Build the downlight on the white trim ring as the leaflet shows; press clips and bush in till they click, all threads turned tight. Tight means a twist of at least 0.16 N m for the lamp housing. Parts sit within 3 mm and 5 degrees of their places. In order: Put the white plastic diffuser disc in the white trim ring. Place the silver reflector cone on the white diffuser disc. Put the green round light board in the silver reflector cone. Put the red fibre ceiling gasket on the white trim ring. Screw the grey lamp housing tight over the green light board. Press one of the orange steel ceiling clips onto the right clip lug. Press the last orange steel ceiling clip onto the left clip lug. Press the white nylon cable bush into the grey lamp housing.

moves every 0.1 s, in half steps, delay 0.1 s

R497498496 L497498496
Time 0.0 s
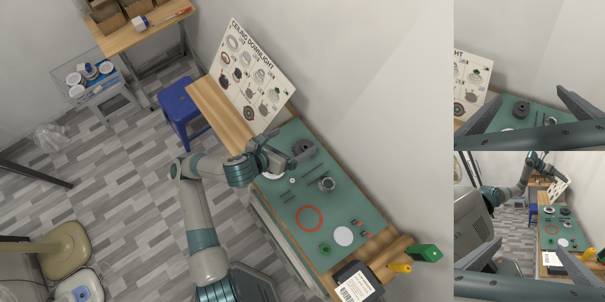C571 R580696177453558566585511551128e626725085 L544709333569551552571465439128e448741317

B499502501
B498508504
R498498498 L498498498 B496516508
B494525512
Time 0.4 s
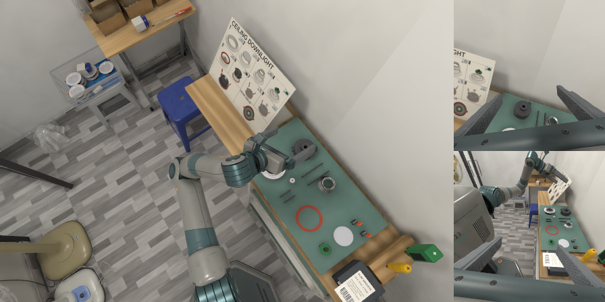C571 R578696180452558566585511552128e625725089 L540709335568551553572466440128e444741319

B492533516
L495500505 B491540520
B489547524
B487552527
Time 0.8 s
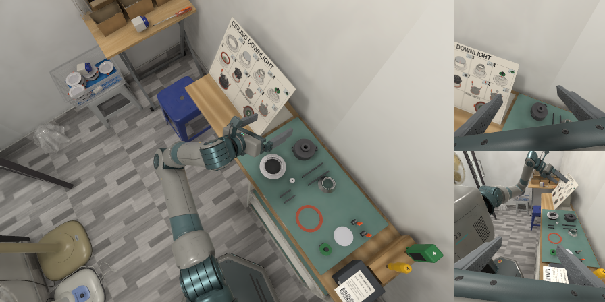C571 R565696203448558562581511557128e619725111 L517709356564551557576466445128e426741331

B485557529
B484562531
B483566533
B482568534
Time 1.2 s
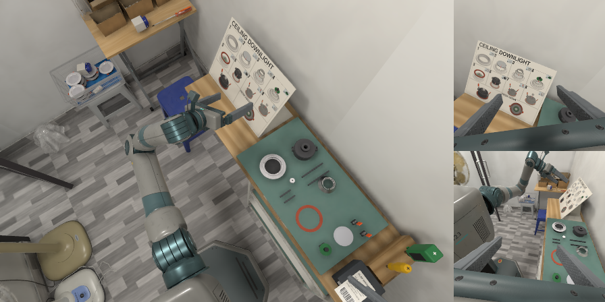C571 R547696229443558558576511564128e607725146 L486709377560551562580466451128e394741346

B482569535
B482569535
B482568535
B483567535
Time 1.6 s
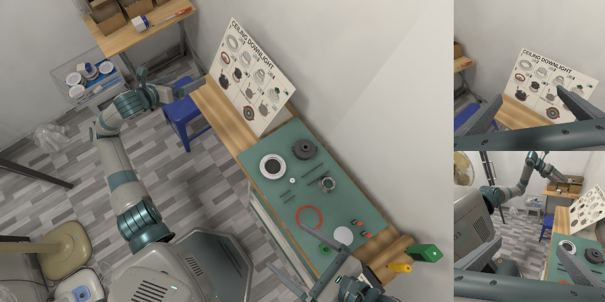C571 R517696264436558551568512572128e590725183 L439709404552551569585465461128e357741360

B483565533
B484561531
B486557529
B487551526
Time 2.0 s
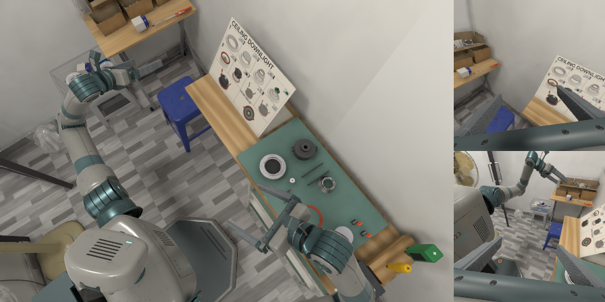C571 R494696285433558545562511578128e571725215 L406709419546551573588465468128e322741370

B488545523
B490539520
B493532516
B495523512
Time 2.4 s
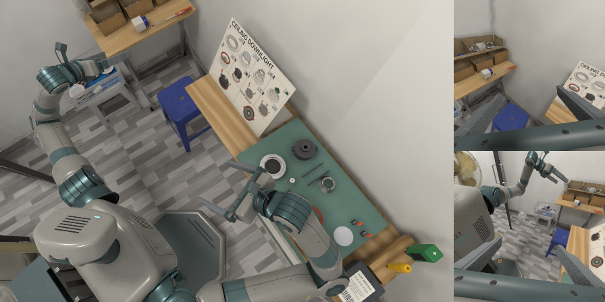C571 R476696300430559541557511581128e557725234 L380709428542551575590465473128e299741374

B497515508
B498507503
hold
hold
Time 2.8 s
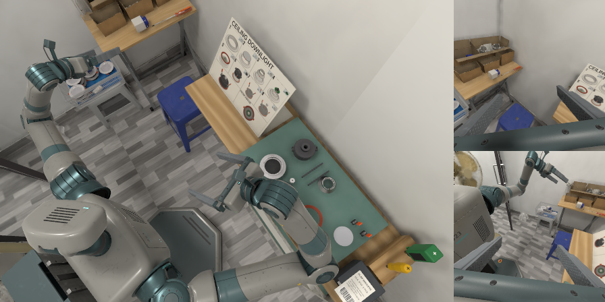C571 R473696303429558540556512582128e553725239 L374709429541551576590465475128e294740375

hold
hold
hold
R502500498500502500500
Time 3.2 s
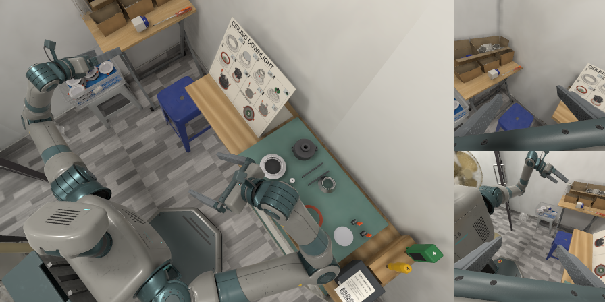C571 R472696303429558540556511582128e553725239 L374709430541551576590465475128e294741375

R509504503498506498500
R518512511494512499500
R528522522489520496500e508486474
R542532532483530495500e510476464
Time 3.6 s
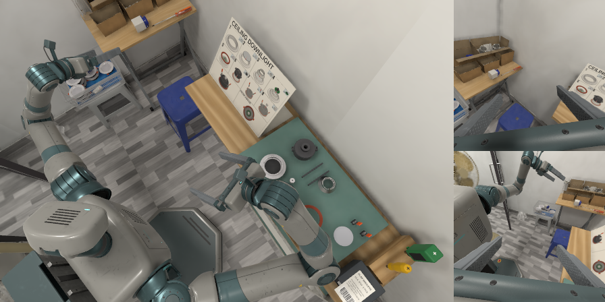C571 R476699306434561543563514577128e554724237 L374709429541551576590465475128e294741375

R557542537481540493500e512470451
R576552542479548493500e511472445
R596562543476556492500e512468435
R618570539474564492500e510460425
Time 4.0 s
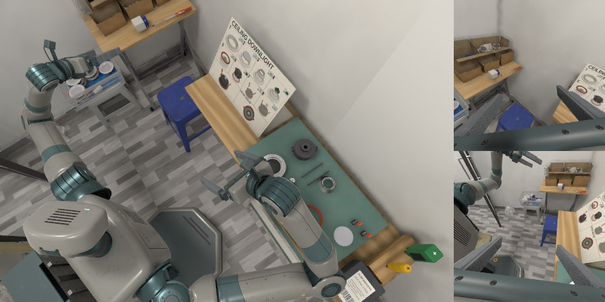C571 R486707313447569550579520557128e556719229 L374709429541551576590465475128e294741375

R637578530474572490500e509462417
R657584517476576490500e505460408
R674588500478580487500e502464402
R689590481480584487500e497464395
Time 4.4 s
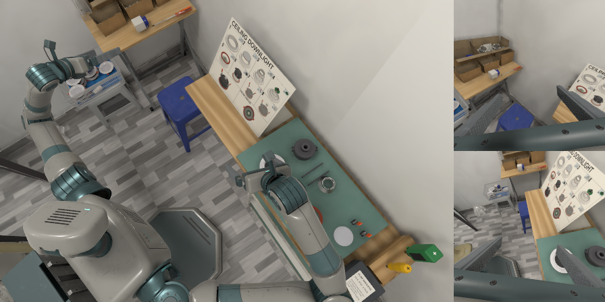C571 R516723317478580556597520510128e557712214 L374709429541551576590465475128e294741375

R698588459482586487500e491466396 Le500496500
R703586438486586486500e487470395
R701584416488584486500e482476391
R694582397490580486500e477478396
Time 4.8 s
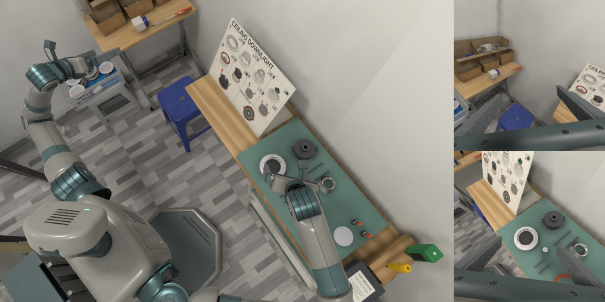C571 R550738307511586551591512460128e555707196 L374709429541551576590465475128e294741375

R683576383492576487500e475486399
R667572371494572487500e472494403
R649566368496566487500e471498411
R628564367496560488500e469500420 L499500496
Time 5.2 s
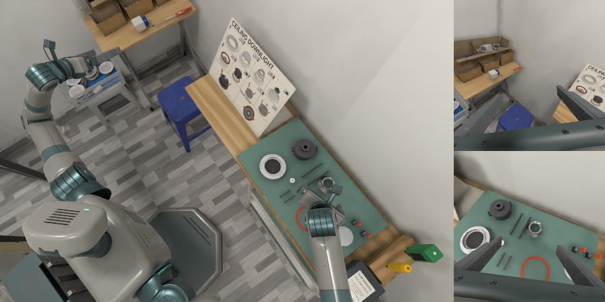C571 R575749289533586540571505430128e551705179 L374709429541551576590465475128e294741374

R607554375498552488500e470500428
R587546386498544490500e474506441
R567538402498536490500e475504449
R550532421499528494500e482504462
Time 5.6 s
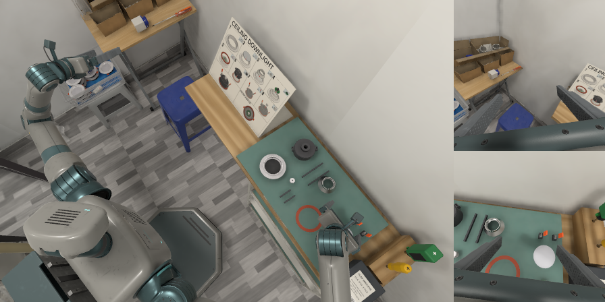C571 R592758270547584528549501413128e546706167 L374709429541551576590465475128e294741375

R535522442499520494500e488506478
R520512464e491502485
R509506482500506498500
hold
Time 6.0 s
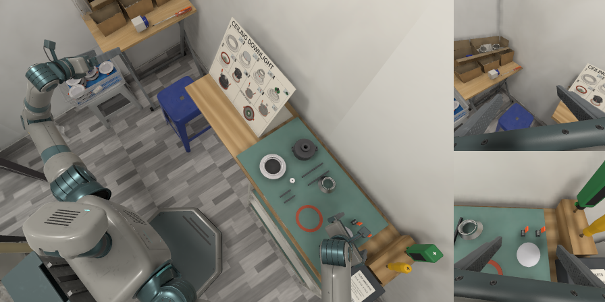C571 R596762262551583523541500409128e544706163 L374709429541551576590465475128e294741375

hold
R498498498
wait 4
R497496496
hold
hold
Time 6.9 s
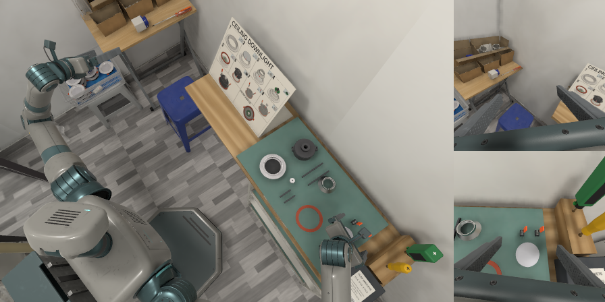C571 R596761262551583523541500409128e544706163 L374709429541551576590465475128e294741375

hold
R498500498500500500485
R500514498
R500532498500500500474
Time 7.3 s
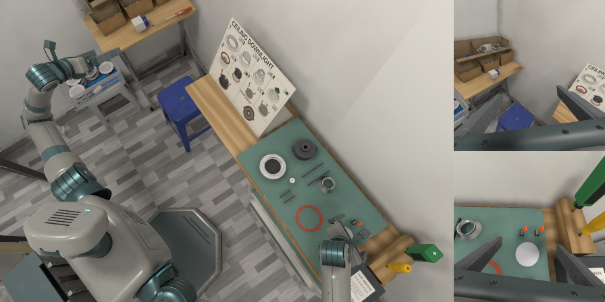C571 R596762262551583523541500409113e544707163 L374709429541551576590465475128e294741375

R500556498
R500570498
R500570498
R500558498
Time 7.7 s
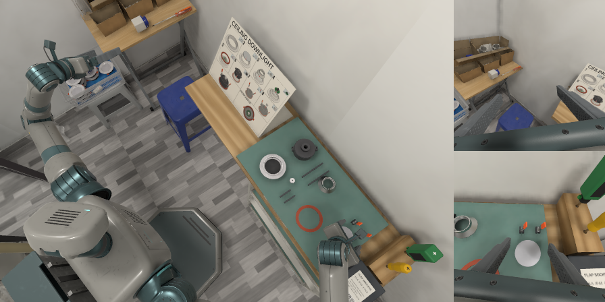C571 R596771262551583523541500409088e544709163 L374709429541551576590465475128e294741375

R500540498
R498526498
R498514498
hold
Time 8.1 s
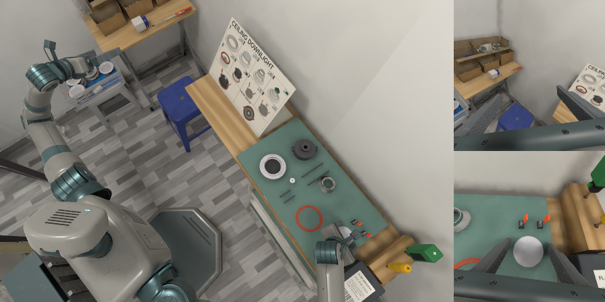C571 R596778262551583523540500409088e544711164 L374709429541551576590465475128e294741375

hold
hold
R500500498500500500480
hold
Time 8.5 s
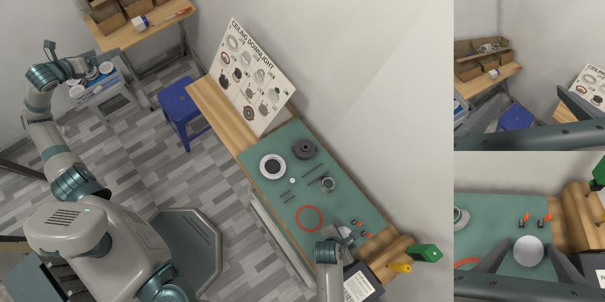C571 R596778261552583522540500408071e544711164 L374709429541551576590465475128e294741375

hold
hold
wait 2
R498480500
R496456503
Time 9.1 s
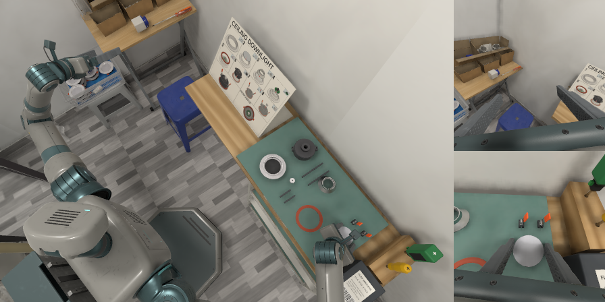C571 R596777262551583523541500409070e544711164 L374709429541551576590465475128e294741375

R488420512
R474400525e509472519
R453402548500494500500e516464536
R434420570500490500500
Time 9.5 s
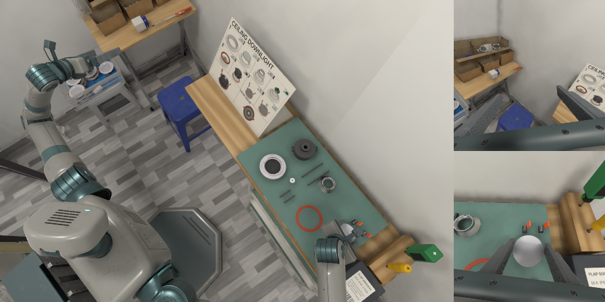C571 R591762267551583524542500409070e545707166 L374709429541551576590465475128e294741375

R421448586500484500500
R414470595500482500500
R411488598498482500500
R409496600500484500500
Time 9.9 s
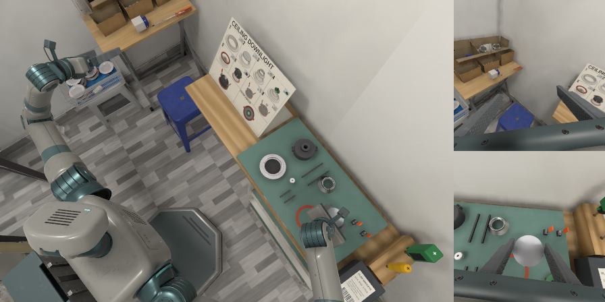C571 R577757283549583528551500414070e550703177 L374709429541551576590466475128e294741375

R407498600500484500500e529478603
R407498600500484502500
R407498598500484502500
R407498598500484500500
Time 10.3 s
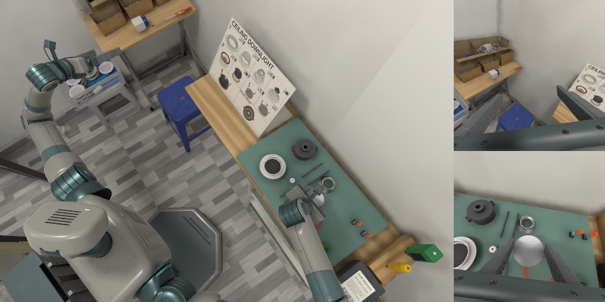C571 R563757299546583532557500418070e555700195 L374709429541551576590465475128e294741375

R407500598500484500500e513486617
R407498598500482500500e507484618
R407500598500480502500e501486617
R409504598502476502500e494492614
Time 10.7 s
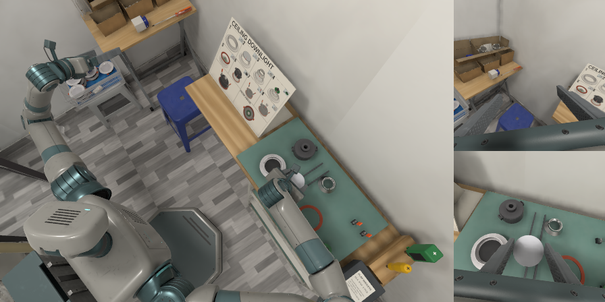C571 R545757318542583537567499426070e556697215 L374709429541551576590465475128e294741375

R415512589502482500500
R426520577
R446524553
R469524533
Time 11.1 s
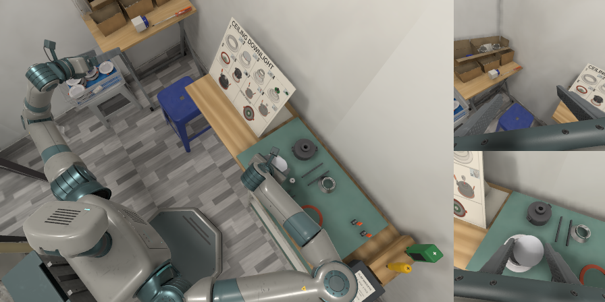C571 R534760330540583539571499430070e555698233 L374709429541551576590465475128e294741375

R486518512
hold
hold
hold
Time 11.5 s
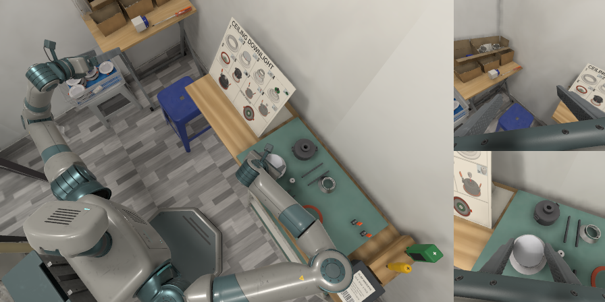C571 R533762332540583540571499430070e554699236 L374709429541551576590465475128e294741375

hold
R501514496
R503528495
R503536493
R503530495
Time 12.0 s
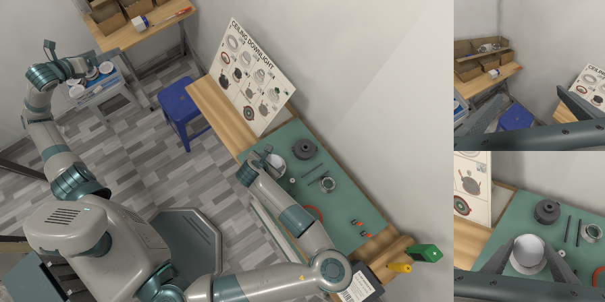C571 R533766332540583540571500430070e555702236 L374709429541551576590465475128e294741375

R501518496e500508502
Re500496500
hold
hold
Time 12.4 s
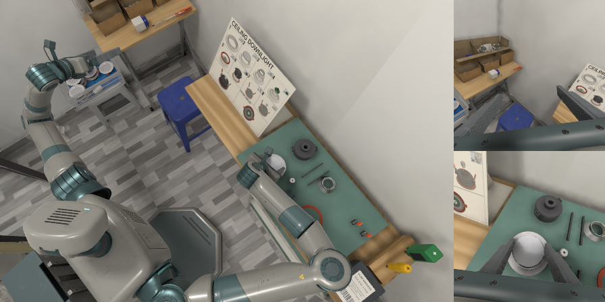C571 R533769332540583540571500430070e555702236 L374709429541551576590465475128e294741375

hold
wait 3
R501498496
hold
hold
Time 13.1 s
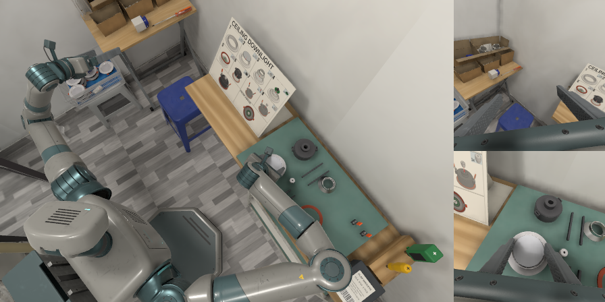C571 R533769332540583540571500430070e555702236 L374709429541551576590465475128e294741375

hold
R502498498500500500511
hold
R502494498
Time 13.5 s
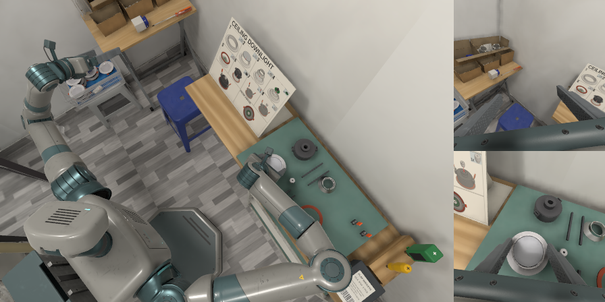C571 R533769332540583540571499430081e555702236 L374709429541551576590465475128e294741375

R501478496
R511458492
R541444481
R578444469500502500493
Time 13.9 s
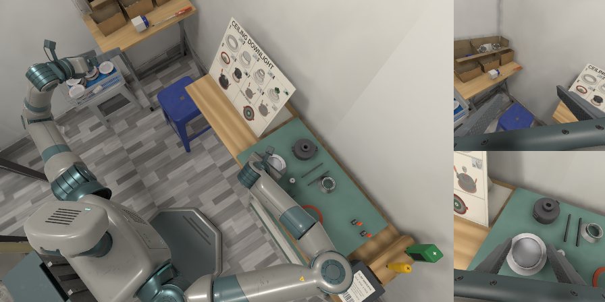C571 R536763331540583540571499430081e555699233 L374709429541551576590465475128e294741375

R607458460502504500500
R622476454502508500496e508500412
R628488451502508500500e504502414
R630494452502508500497
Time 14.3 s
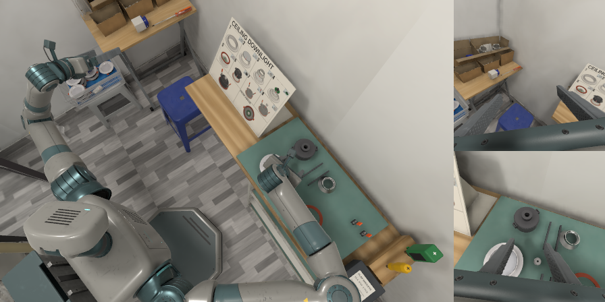C571 R555758324541583539569500428070e556698218 L374709429541551576590465475128e294741375

R630500452502508498500
R628504451502508498500
R618510454502508498500
R605518458e498514462
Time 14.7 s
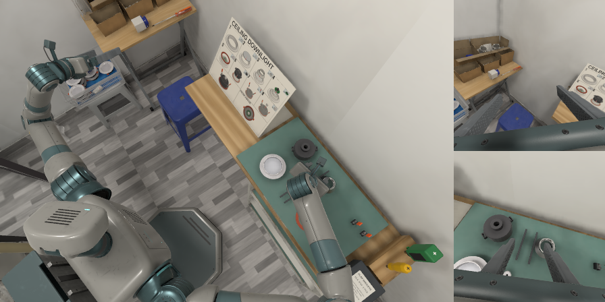C571 R579759315543582537565500424067e556701206 L374709429541551576590465475128e294741375

R576524469
R547526480
R521518491
hold
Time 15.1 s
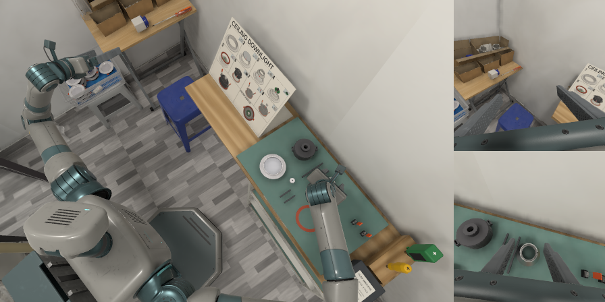C571 R587763312544582537565500424067e556703202 L374709429541551576590465475128e294741375

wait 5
R498498498
hold
hold
R498516498
R498534498
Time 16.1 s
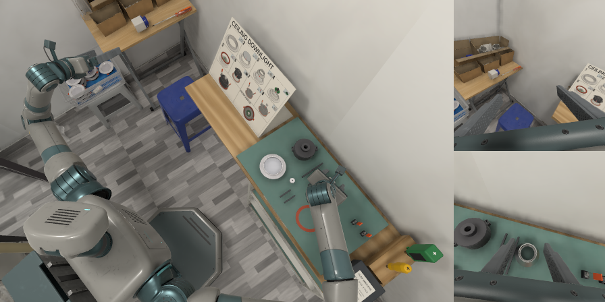C571 R587763312544582537565500424067e556704202 L374709429541551576590465475128e294741375

R497550496
R499550496
R499542496
R499530496
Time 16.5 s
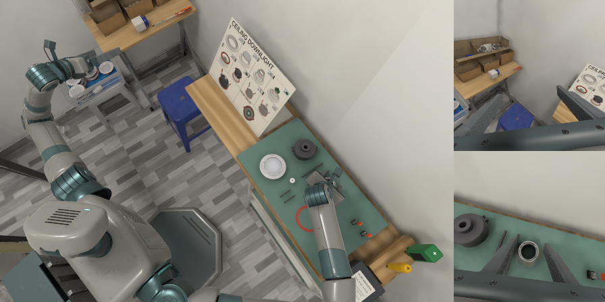C571 R587772312544582537565500424067e556708202 L374709429541551576590465475128e294741375

R500516498
hold
R500500498
R498498498500500500479
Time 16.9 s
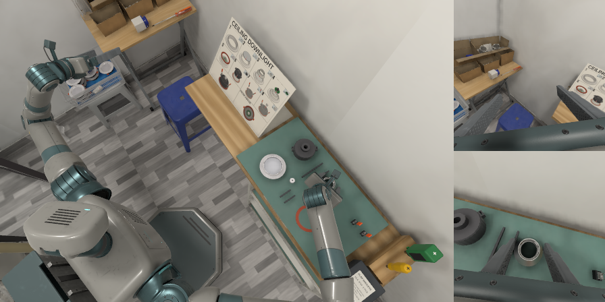C571 R587775312544582537565500424067e556709203 L374709429541551576590465475128e294741375

hold
R500498498
hold
hold
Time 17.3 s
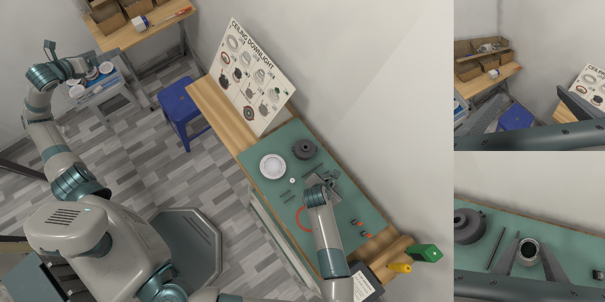C571 R587775312544582537565500424048e556709203 L374709429541551576590465475128e294741375

hold
R498478498
R496454499e499476504
R484422503e499460504
R465406510
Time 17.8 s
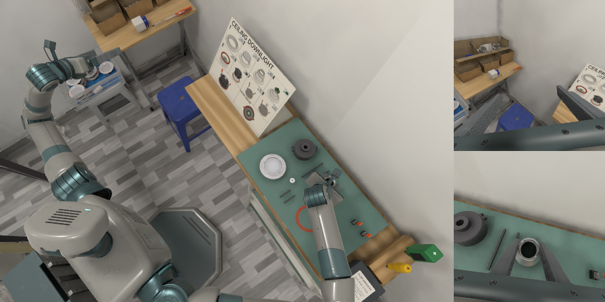C571 R586767313544582537565500424048e556706202 L374709429541551576590465475128e294741375

R438404520500496500500
R413422528500494500500
R394448536500490500500
R383470540500488500500e501478553
